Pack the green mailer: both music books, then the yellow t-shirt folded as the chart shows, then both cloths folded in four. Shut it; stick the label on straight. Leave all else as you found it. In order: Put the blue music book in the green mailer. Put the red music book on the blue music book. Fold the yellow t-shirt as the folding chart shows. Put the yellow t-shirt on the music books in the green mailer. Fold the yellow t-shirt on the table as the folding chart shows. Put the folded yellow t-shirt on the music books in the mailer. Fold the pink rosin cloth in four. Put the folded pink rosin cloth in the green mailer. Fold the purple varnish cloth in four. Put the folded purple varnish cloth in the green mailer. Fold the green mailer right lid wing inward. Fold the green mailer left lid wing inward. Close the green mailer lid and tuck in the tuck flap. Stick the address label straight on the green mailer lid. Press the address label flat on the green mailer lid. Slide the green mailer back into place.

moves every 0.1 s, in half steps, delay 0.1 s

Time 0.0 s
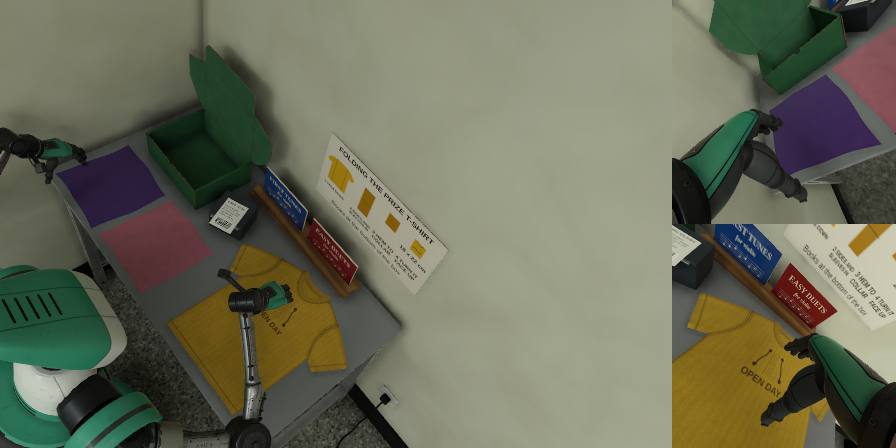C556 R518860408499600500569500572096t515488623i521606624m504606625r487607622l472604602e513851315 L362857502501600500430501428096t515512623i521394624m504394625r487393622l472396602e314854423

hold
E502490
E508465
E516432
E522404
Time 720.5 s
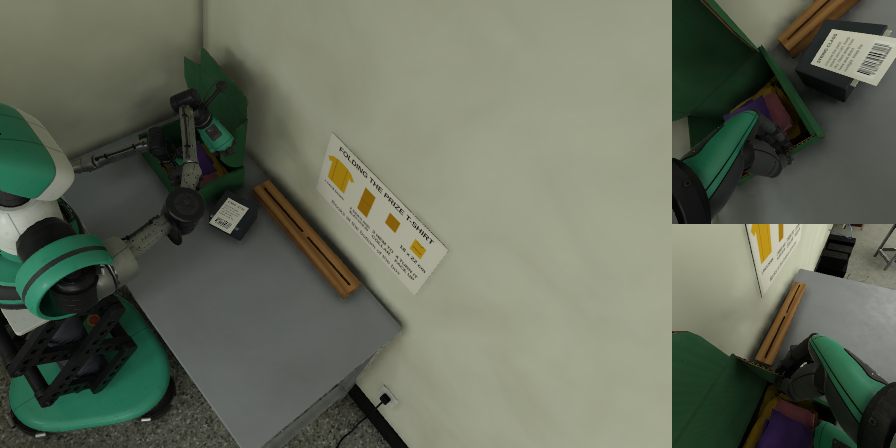C556 R479822522520583552563530428000t514538624i521550625m503553624r487554621l472550609e458785433 L442864507477595479428469438000t516460623i521447625m504445624r487445623l473447609e357845490

R492498509509526505500e476480516
R492498509509522505500m501495498e477482517
R494498508509518505500e483486514
R496496505507512504500e491488508
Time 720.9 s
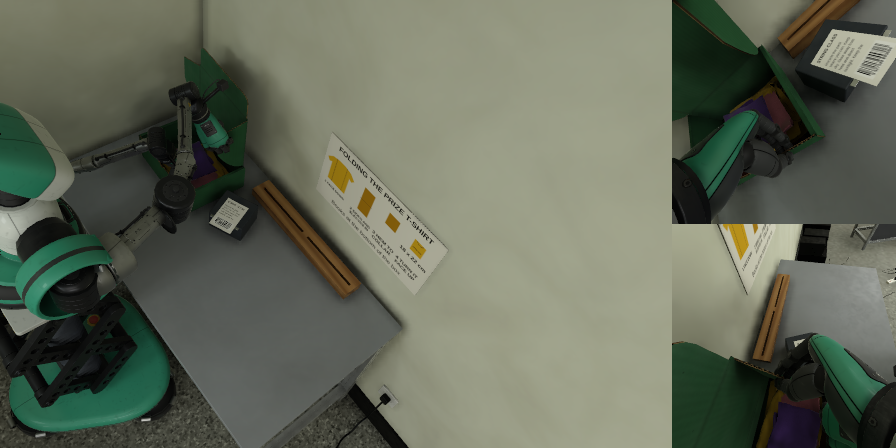C556 R477822524527581552549535420000t514537624i521550625m504554624r487555622l472550609e453781437 L442864507477595479428469438000t516460623i521447625m504445624r487445623l473447609e357845490

R497496503506506502500
hold
hold
hold
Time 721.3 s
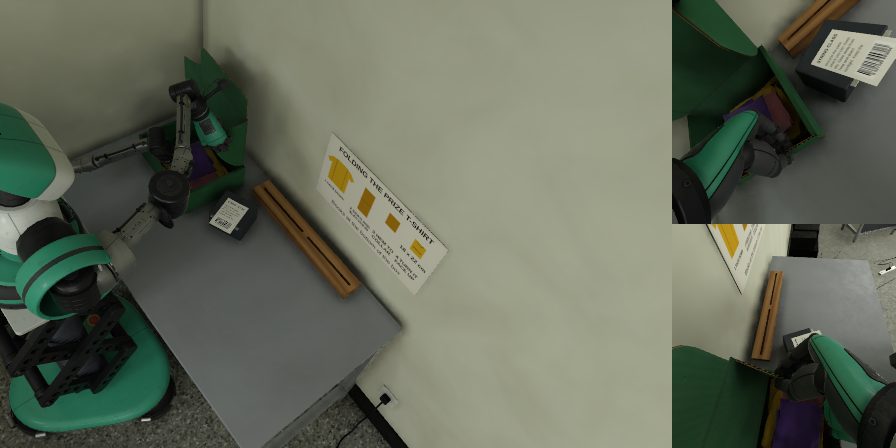C556 R477822525528581551546536419000t514537624i521550625m504554625r487555622l472550609e452781438 L442864507477595479428469438000t516460623i521447625m504445624r487445623l473447609e357845490

hold
Rt506526489m500495498
R500494503
hold
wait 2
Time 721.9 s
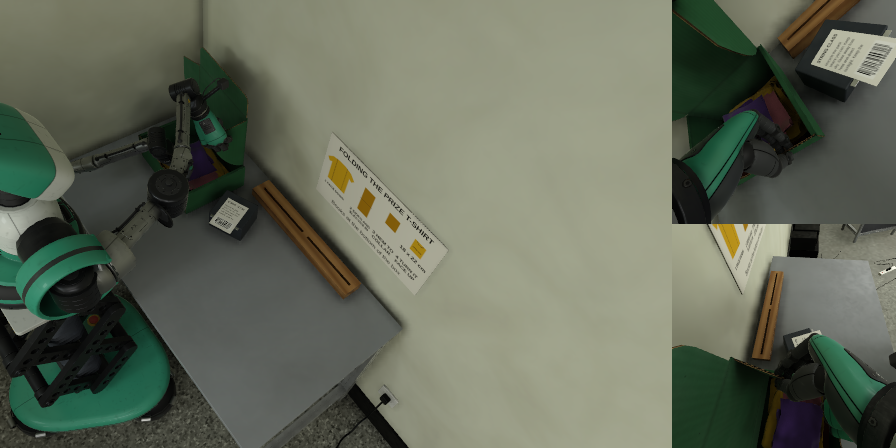C556 R477822525528581551546536419000t514537624i521550625m504554625r487555622l472550609e451780438 L442864507477595479428469438000t516460623i521447625m504445624r487445623l473447609e357845490

hold
Lm500503498r501503499
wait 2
Rt503515495i499495498m500497499r501496498
Rt500501500i500499500m500499500r500499500
Rt500499500i500501500m500501500r500501500l500501500
R498498499t500499500i500502500m500502500r500502500l500502500
Rt500499499i500502499m500503499r500502500l500503500
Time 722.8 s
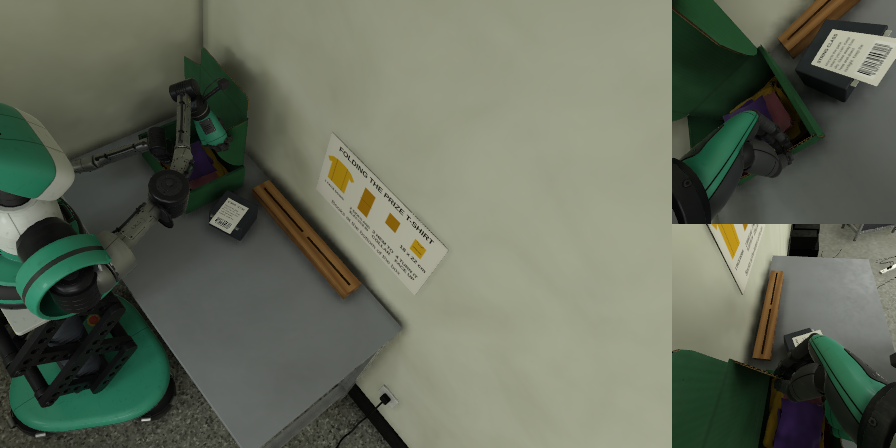C556 R477822525528581552545537419004t513535625i521552625m504556625r487557622l472551609e452780437 L442864507477595479428469438000t516460623i521447625m504445624r487445623l473447609e357845490

Rt500498500i500502500m500503500r500502500l500504500
Rt500497500i500503500m500503500r500503500l500504500
Rt500498500
Rm500501500r500502499
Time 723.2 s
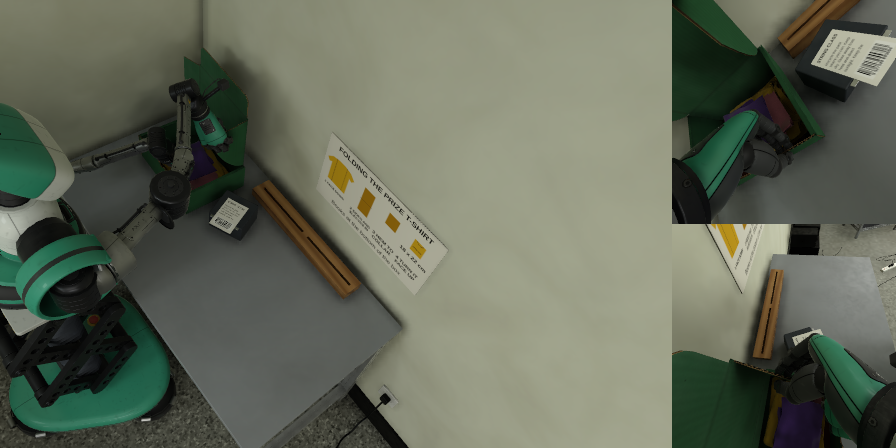C556 R477822525528580553545538419009t513533624i521555625m504559625r487561622l472556609e452780437 L442864507477595479428469438000t516460623i521447625m504445624r487445623l473447609e357845490

hold
Rt501497500i500507500m500504500r500505499l500507500
Rt501491500i500513500m500510500r500510499l500514500
Rt501492500m500512500r501509499l500513500
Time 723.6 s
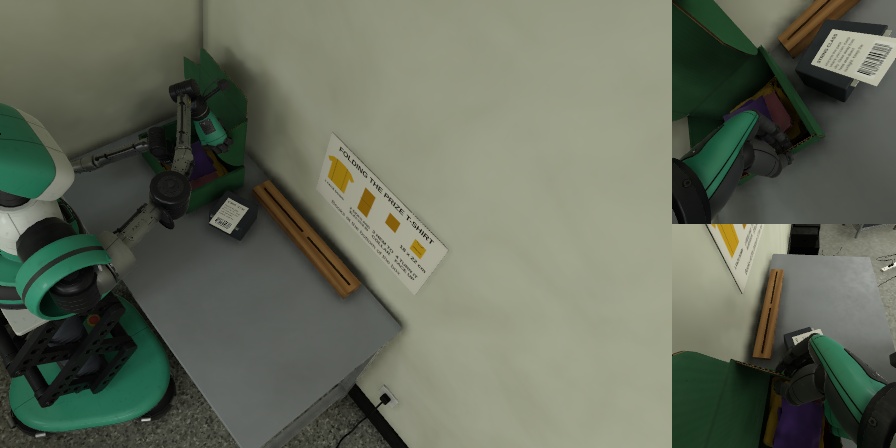C556 R477822525528580553545538419018t514530624i521562625m504564625r487567621l472562609e452780437 L442864507477595479428469438000t516460623i521447625m504445624r487445623l473447609e357845490

Rm501510500r501508500l500509500
Rm500502500l500504500
Lm501502499
Rt501495500i500506500m500502500r501504500l500506500
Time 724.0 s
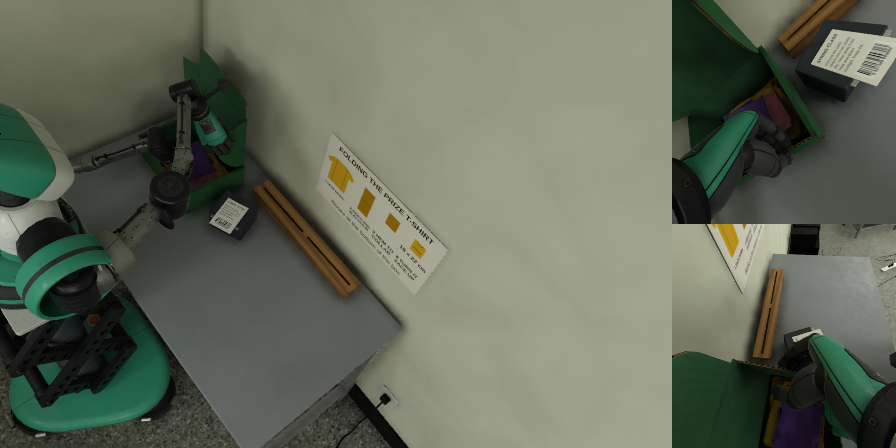C556 R477822525528580553545538419030t514524624i521569625m504571625r488575621l472571609e452780437 L442864507477595479428469438000t516460623i521447625m504445624r487445623l473447609e357845490

Rt501490500i500511500m500508500r501510500l500510500
Rr500510500
Rt500494500l500505500
hold
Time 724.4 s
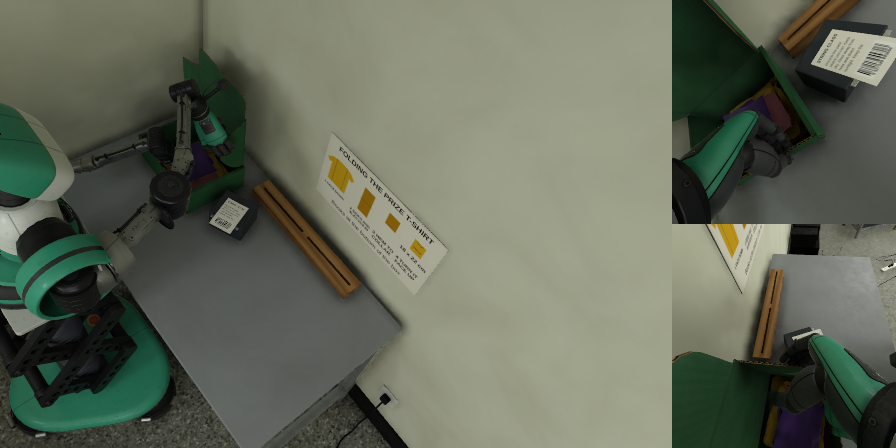C556 R477822525528580553545538419049t515515624i521579625m504579625r488585621l472581609e452780437 L442864507477595479428469438000t516460623i521447625m504445624r487445623l473447609e357845490

Rm500501500r499500500
Rt500496500i500504500m500505500r499502500l500504500
Rt500492500i500508500m500510500r499506500l501506500
Rm500507500r500506500
Rr500504501
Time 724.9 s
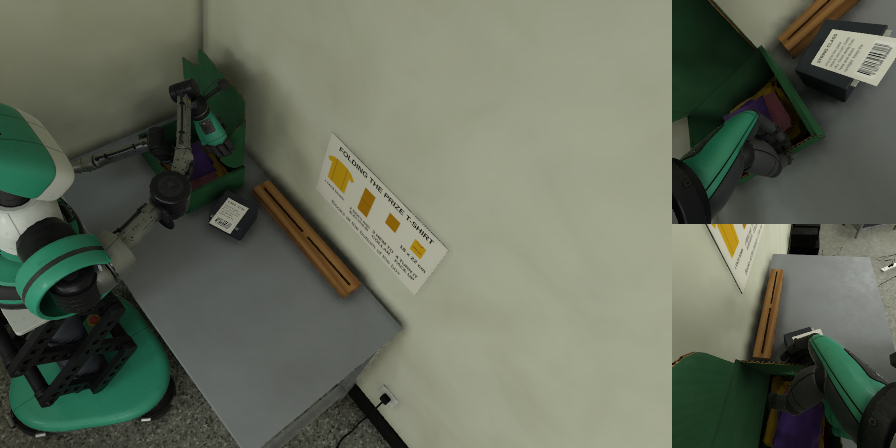C556 R477822525528580553545538419061t515510624i521585625m504586625r487590621l473587609e452780437 L442864507477595479428469438000t516460623i521447625m504445624r487445623l473447609e357845490

Rl500502500
Rr500499501
Rr500497500
hold
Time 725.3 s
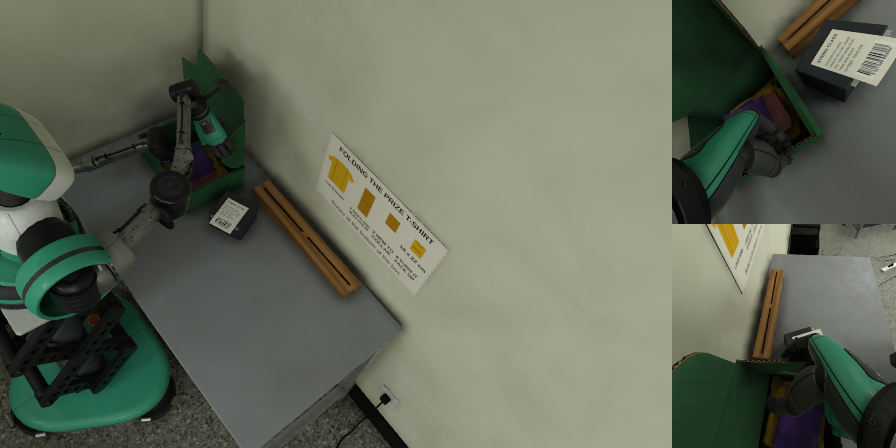C556 R477822525528580553545537419066t515507624i521587625m504588625r488593622l473589609e452780437 L442864507477595479428469438000t516460623i521447625m504445624r487445623l473447609e357845490

Rr499496500
Rr499496500
Rr499495500
Rr500496500
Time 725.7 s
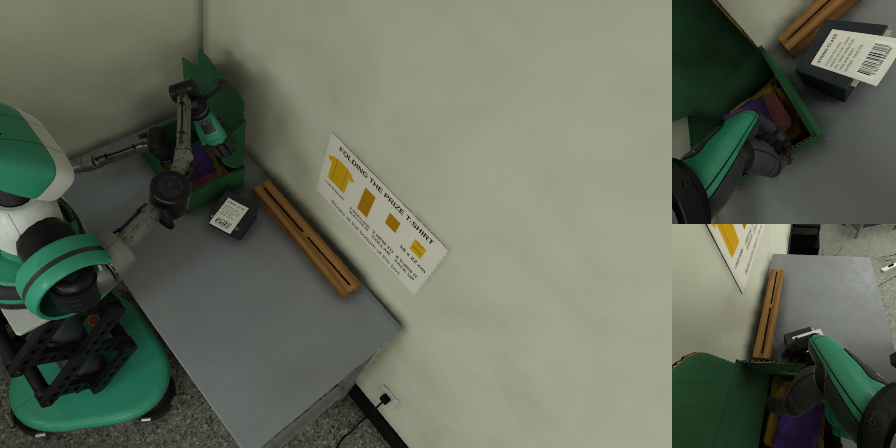C556 R477822525528580553545538419066t515507624i521587625m504588625r487590621l473589609e452781437 L442864507477595479428469438000t516460623i521447625m504445624r487445623l473447609e357845490

Rr500496500
hold
Rr501497500
R500500497
